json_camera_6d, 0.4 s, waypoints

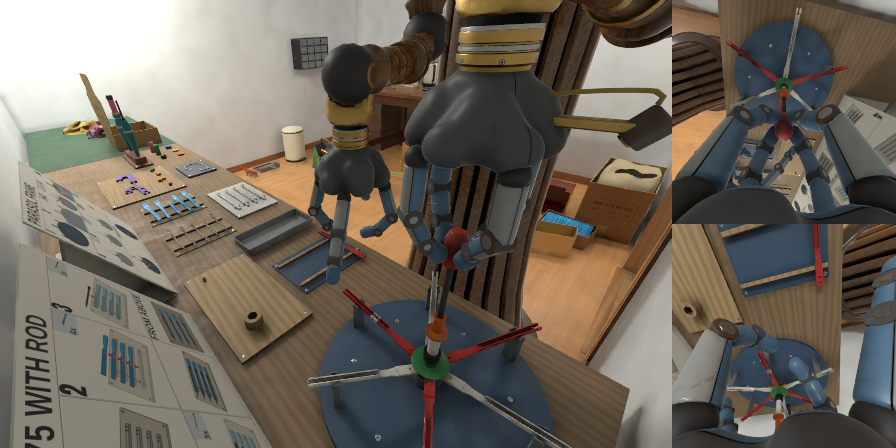R 33 21 592, 5 85 52, 97 9 -24, 28, tips 0 -24 163, 144 0 160, 0 24 162, -146 0 157. L 136 24 342, 4 85 53, 15 52 -84, 19, tips 0 19 178, 19 0 179, 0 -20 178, -20 0 179. Base. Camera 484, -5 -85 -53
{"right": {"position": [0.033, 0.021, 0.592], "rotation": [0.255, -0.518, 0.817, 0.966, 0.094, -0.242], "gripper": 0.028, "thumb": [0.000, -0.024, 0.163], "index": [0.144, 0.000, 0.160], "middle": [0.000, 0.024, 0.162], "ring": [-0.146, 0.000, 0.157]}, "left": {"position": [0.136, 0.024, 0.342], "rotation": [0.988, -0.113, 0.103, 0.147, 0.516, -0.844], "gripper": 0.019, "thumb": [0.000, 0.019, 0.178], "index": [0.019, 0.000, 0.179], "middle": [0.000, -0.020, 0.178], "ring": [-0.020, 0.000, 0.179]}, "base": [0.000, 0.000, 0.000]}

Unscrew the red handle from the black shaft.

{"right": {"position": [0.033, 0.021, 0.592], "rotation": [0.255, -0.517, 0.817, 0.966, 0.094, -0.242], "gripper": 0.028, "thumb": [0.000, -0.024, 0.162], "index": [0.147, 0.000, 0.157], "middle": [0.000, 0.024, 0.162], "ring": [-0.146, 0.000, 0.157]}, "left": {"position": [0.136, 0.024, 0.342], "rotation": [0.567, -0.456, 0.685, 0.822, 0.268, -0.502], "gripper": 0.004, "thumb": [0.000, 0.005, 0.170], "index": [-0.004, 0.000, 0.165], "middle": [0.000, 0.002, 0.166], "ring": [0.003, 0.000, 0.165]}, "base": [0.000, 0.000, 0.000]}
